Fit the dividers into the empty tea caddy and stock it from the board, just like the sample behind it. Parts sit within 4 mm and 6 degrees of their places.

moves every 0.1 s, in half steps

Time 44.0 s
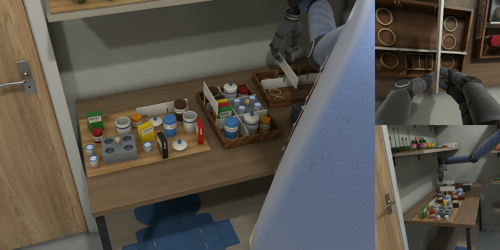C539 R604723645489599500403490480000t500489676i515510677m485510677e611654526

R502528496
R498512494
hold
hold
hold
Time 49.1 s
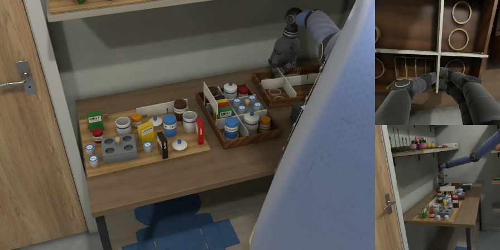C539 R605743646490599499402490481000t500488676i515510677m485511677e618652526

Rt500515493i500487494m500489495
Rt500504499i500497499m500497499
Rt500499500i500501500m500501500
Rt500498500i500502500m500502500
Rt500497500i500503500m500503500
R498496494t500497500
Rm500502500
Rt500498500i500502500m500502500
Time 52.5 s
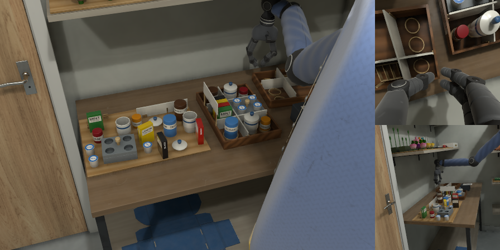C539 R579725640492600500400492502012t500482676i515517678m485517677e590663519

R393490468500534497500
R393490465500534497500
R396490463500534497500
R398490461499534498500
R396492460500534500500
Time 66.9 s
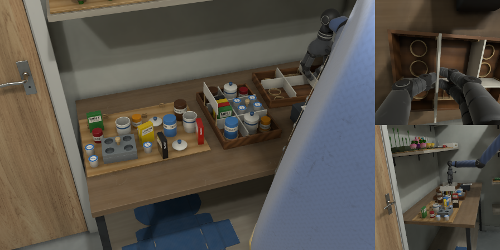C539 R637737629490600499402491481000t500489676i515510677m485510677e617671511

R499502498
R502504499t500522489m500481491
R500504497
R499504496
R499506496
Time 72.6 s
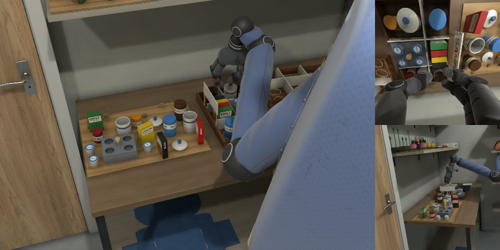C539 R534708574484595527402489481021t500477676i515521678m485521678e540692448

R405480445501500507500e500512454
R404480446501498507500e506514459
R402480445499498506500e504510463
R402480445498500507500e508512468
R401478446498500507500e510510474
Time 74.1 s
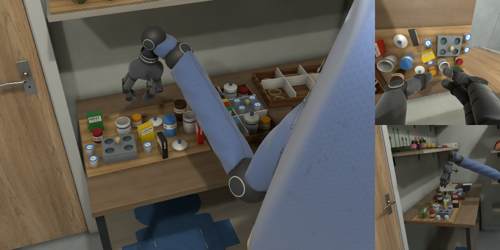C539 R456698533474594522404478481021t500477676i515521678m485521678e543697433

R406524449493500501500
R413534454490498497500
R430542464489498493500
R449548471488500489500
R469558484488500484500
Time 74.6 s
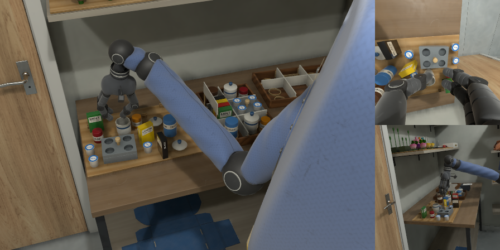C539 R438709524481597513403483483021t500477676i515521678m485521678e539695438

R485566494485500481500
R496572498484500480500
R499570498487498480500
R499558498489498483500
R499542498493500488500
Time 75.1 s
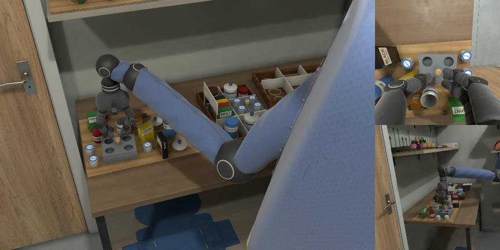C539 R436727523498600501401499483021t500477676i515521678m485521678e535691444

R500518497
R503504498499500498500
hold
hold
R500498497
hold
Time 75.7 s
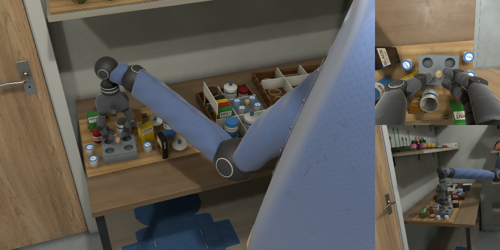C539 R437729523500600500401500483021t500477676i515521678m485521678e534690446

R500500497
hold
hold
hold
R500504500
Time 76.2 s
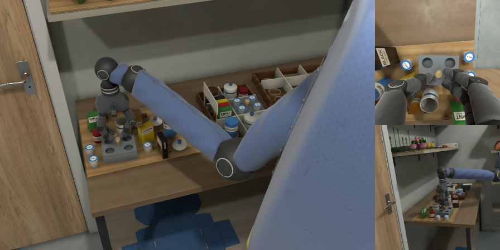C539 R437730523500600500401500483021t500477676i515521678m485521678e534690446

R500510500
R500518500
R500524497
R500524497
R500518497
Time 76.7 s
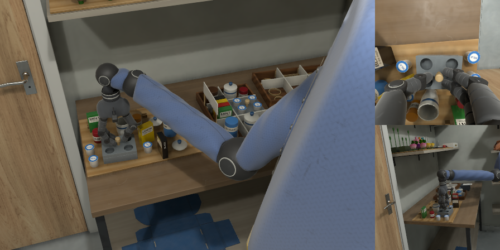C539 R437736524500600500401500483021t500477676i515521678m485521678e536691447

hold
R500500497
hold
Rt500504500i500495500m500496500
hold
Rt500504500i500495500m500496500
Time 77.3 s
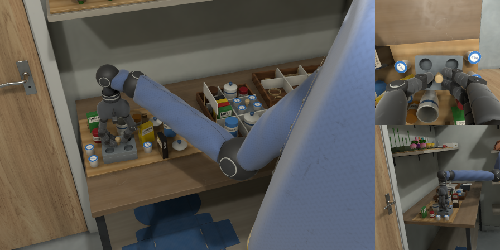C539 R436737524500600500401500483016t500480676i515518678m485518678e537691448

Rt500504500i500495500m500496500
Rt500504500i500495500m500496500
Rt500504500i500495500m500501500
Rt500501499i500499499m500499499
Rt500505498i500497498m500496498
Rt500506497i500496497m500494498
hold
Ri500496499
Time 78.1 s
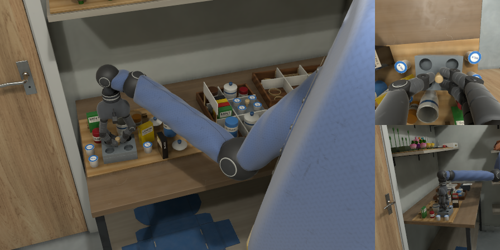C539 R436737524500600500401500483008t500484676i515513678m485515677e537691448

hold
hold
Rt500506498
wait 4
R500494497
hold
hold
R502476496501500502500
R502456496504500505500
R502428496506500508500t500507497i500495498m500494498
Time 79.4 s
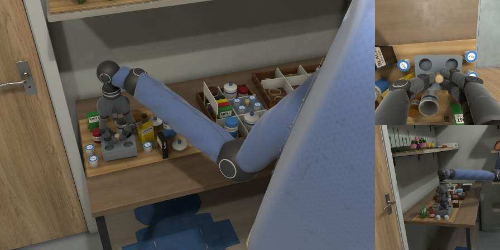C539 R437731524498600501401498483008t500484676i515513678m485515678e537691446

R502410496509500511500
R502400496511500517500t500508497i500494498m500493498e487500474
R506404498512500518500
R512416506515500519500
R521428519514500517500t500508497i500494498
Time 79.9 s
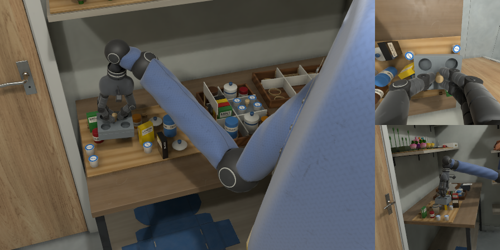C539 R438708525482598512403484482007t500484676i515513678m485515678e536693439

R533440538514500517500
R545446554517500518500
R559462568520502515500
R567476575520502512500
R571490579519502511500
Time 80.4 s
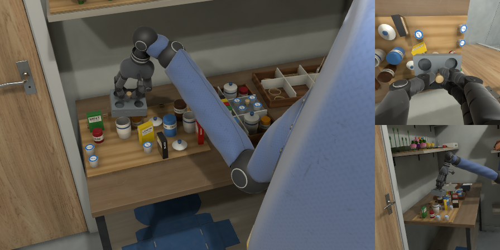C539 R451698542469591527405474480007t500485676i515513678m485515678e545697441

R572498581517502509500
R573500580518502506500
R573502580518502503500
R575504578517502502500m500492497
R577502577516502500500
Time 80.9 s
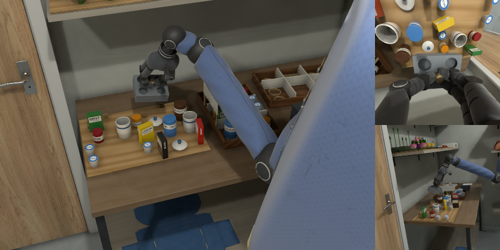C539 R468700562467586539406474478007t500485676i515513678m485515678e564701452

R579502573514502499500
R580500572513504497500
R583500569510504497500
R586500567508504494500
R587500564507502492500
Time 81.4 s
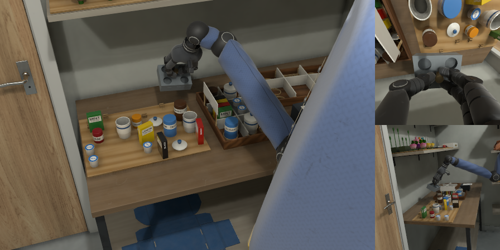C539 R492701584471583548405480478007t500484676i515513678m485514678e581701462

R590502561507502492500
R592502557507504492500
R594500553505504491500
R598498550505504491500
R599500547505504491500
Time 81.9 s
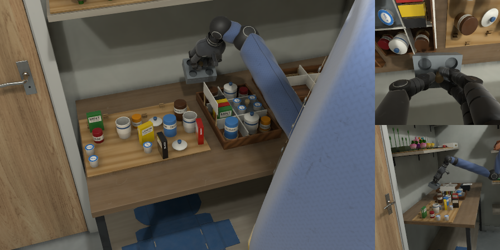C539 R517703599479582553403488480007t500484676i515513678m485514678e592700469

R600500543504504489500
R601500537501504489500
R599500531498510494500
R592500526497516500500
R582498519497524505500
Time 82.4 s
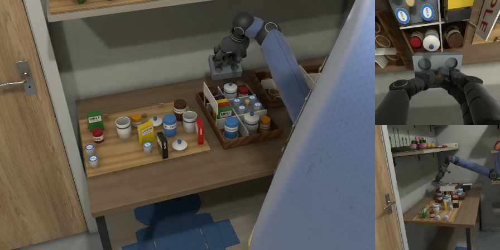C539 R542705609487584553401492488007t500484676i515513678m485514678e599700471

R572498514496530508500
R563498511494534512500
R559498510496536514500
R555496508496536514500
R556496506497536512500
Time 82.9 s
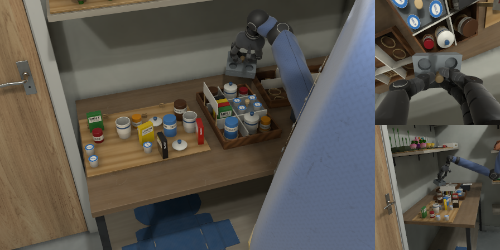C539 R558706613493585552404481519007t500484676i515513678m485514678e601700470

R558498505497536515500
R559498504497536515500
R557496504498534514500
R557496504497534512500
R558498502497536512500
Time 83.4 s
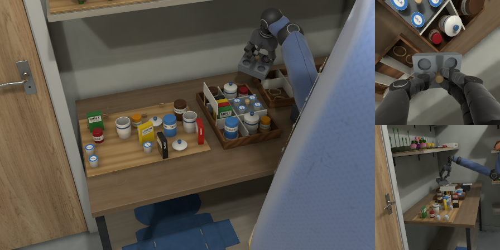C539 R574706615498587550418470549006t500484676i515513678m485514678e603701468

R558498502497536512500
R560498501497536512500
R560496501497534512500
R557496501492534512500
R554496500487534510500
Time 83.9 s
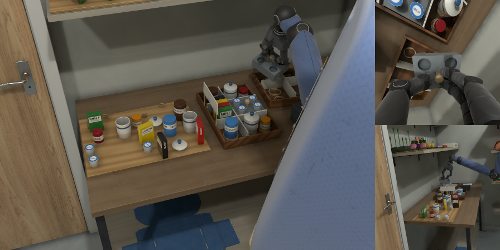C539 R589707616502589545441465573006t500484676i515513678m485514678e605701469

R552498502485534510500
R555498502483534508500
R555500502485534507500
R557502501485534507500
R561506500482532507500
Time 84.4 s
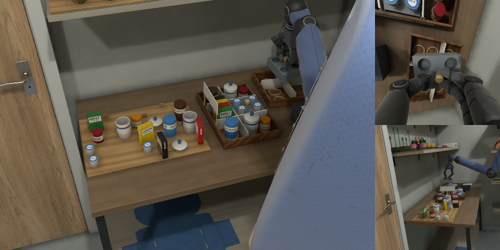C539 R602709617506595532466472590006t500484676i515513678m485514678e605697476

R568510499481530505500e509474547
R574522500477524503500e516472549
R577530500473518501500
R565534502474510500500
R546538500480504501500
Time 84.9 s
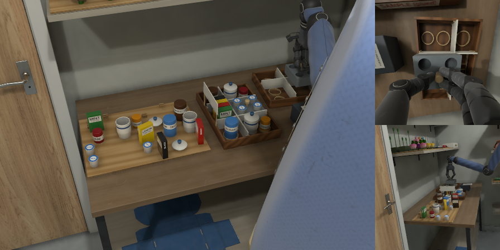C539 R622718617507599507486494599006t500484676i515513678m485514678e609691487

R523534497486500501500
R510522497492500499500
R502508499
R500500497
hold
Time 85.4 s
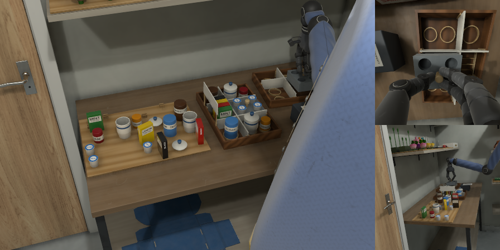C539 R624723617507600502486500599006t500484676i515513678m485514678e611689490

hold
R499496498508500501500
R499498498515502503500
R499498496512502503500
hold
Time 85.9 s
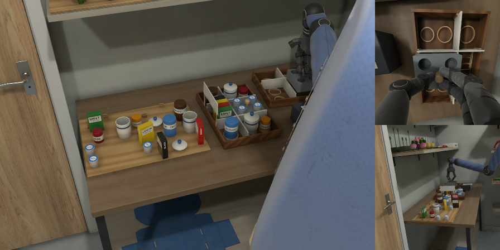C539 R624724617506599509487492599006t500484676i515513678m485514678e610691486

R499494498502500499500
hold
hold
hold
R502496496
R502500496
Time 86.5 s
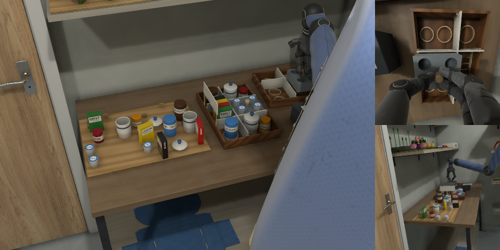C539 R624724617507599509487492599006t500484676i515513678m485514678e611692486

R503504498500500497500
R502506499
R502506499500500500500
R502506496
R502506496
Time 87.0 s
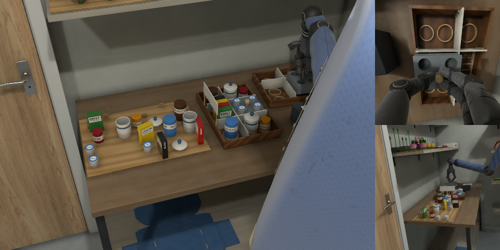C539 R624726618507599509487492599006t500484676i515513678m485514678e612692485

R502506496
R500506497
R498504497
R492500496
R495498497500500503500
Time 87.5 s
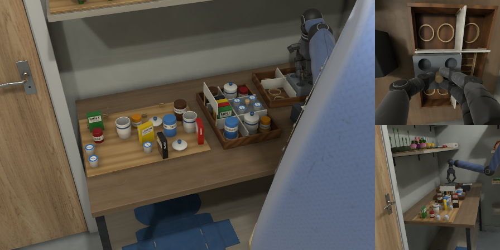C539 R623729617507599509487492599006t500484676i515513678m485514678e612692485

R502498496499500508500
R508500497500500510500
R506504498499500508500
R504504499
R504504499500500503500
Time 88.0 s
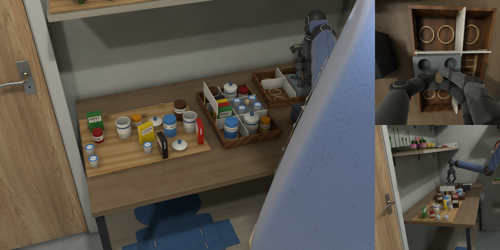C539 R624731618501600508487493599006t500484676i515512678m485514678e608692486

R503504498
R502506496
R500506497
R500506497
R500504497
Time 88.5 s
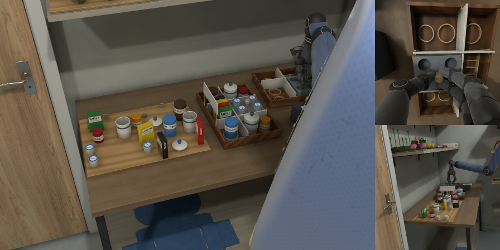C539 R625734618500600507487493599006t500484676i515512678m485514678e608692485

R500504497
R500506497
R500506497
R500506497
R500504497
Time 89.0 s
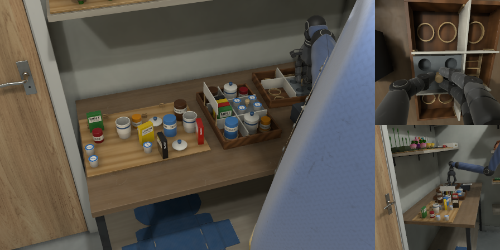C539 R625737618500600508487492599006t500484676i515512678m485514678e608692485

R500502497
hold
hold
R500496497
hold
hold
hold
R500494497
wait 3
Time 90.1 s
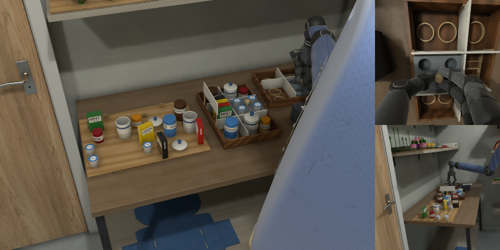C539 R625737618500600508487492599008t500484676i515513678m485515678e608692485

R500496497t500507497i500496498
Rt500503499i500498499m500497499
Rt500499500i500501500m500501500
Rt500498500i500502500m500502500
Rt500497500i500503500m500503500
Rt500496500i500504500m500504500
hold
Rt500499500i500503500
Ri500503500
Rt500499500m500501500
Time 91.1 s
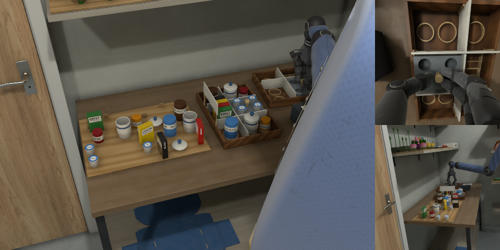C539 R625737618500600508487492599017t500479676i515519678m485519678e608692485

hold
hold
hold
R500480497504500499500
R502460496509500498500
R501436494516500498500
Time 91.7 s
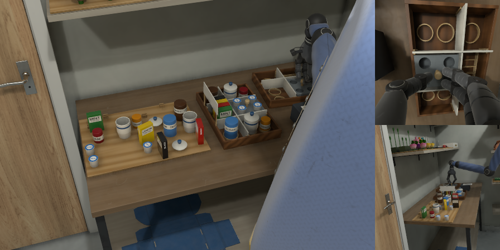C539 R625732618501599512487488598019t500478676i515520678m485520678e608693484

R498420494523500497500
R493420491527500499500
R484430487527500499500
R463442479526500500500
R441448470524498499500t500495500i500505500m500505500
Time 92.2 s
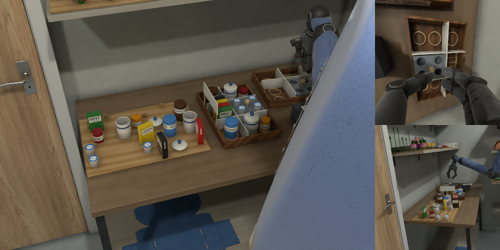C539 R619714615502594534487466593020t500478676i515520678m485520678e605699473

R419456462518494501500t500492500i500508500m500508500
R408462455512492503500
R399474453505490503500
R397482451501488502500
R397490454500488503500
